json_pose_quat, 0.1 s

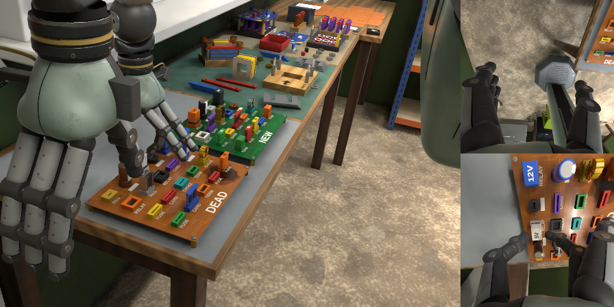R 561 -80 60, -4 0 -100, -100 3 4, 25, tips 0 -22 145, 23 99 133, 0 21 146, -23 102 129. L 399 271 216, 0 0 -100, 0 -100 0, 126, tips 0 76 145, 23 -74 147, 0 -74 147, -23 -74 147. Base. Camera 179 535 471, 27 -82 -51, -93 -36 8
{"right": {"position": [0.561, -0.080, 0.060], "rotation": [0.013, 0.697, -0.717, -0.013], "gripper": 0.025, "thumb": [0.000, -0.022, 0.145], "index": [0.023, 0.099, 0.133], "middle": [0.000, 0.021, 0.146], "ring": [-0.023, 0.102, 0.129]}, "left": {"position": [0.399, 0.271, 0.216], "rotation": [0.000, 1.000, 0.000, -0.001], "gripper": 0.126, "thumb": [0.000, 0.076, 0.145], "index": [0.023, -0.074, 0.147], "middle": [0.000, -0.074, 0.147], "ring": [-0.023, -0.074, 0.147]}, "base": [0.000, 0.000, 0.000]}

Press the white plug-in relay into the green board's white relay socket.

{"right": {"position": [0.561, -0.072, 0.046], "rotation": [0.011, 0.697, -0.716, -0.014], "gripper": 0.026, "thumb": [0.000, -0.022, 0.144], "index": [0.023, 0.102, 0.131], "middle": [0.000, 0.020, 0.146]}, "left": {"position": [0.399, 0.270, 0.216]}}
